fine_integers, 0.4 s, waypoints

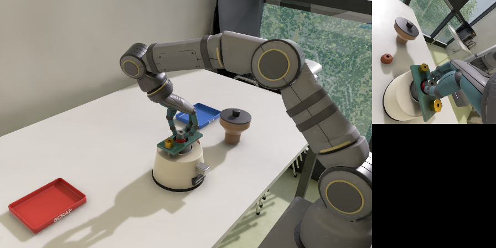R 471 -9 877, -1 -1 -100, -82 -57 1, 14, tips 14 25 104, 21 50 106, 6 53 104. Base. Camera 27 594 1334, 50 -71 -50, -79 -61 6
47071,-943,87657,27692,-14583,-5,1434,1355,2472,10430,2121,4984,10551,559,5348,10407,0,0,0

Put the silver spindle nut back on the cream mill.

47004,-809,87763,27634,-14782,13,1785,1367,2360,10433,2136,5266,10588,560,5610,10442,0,13,6
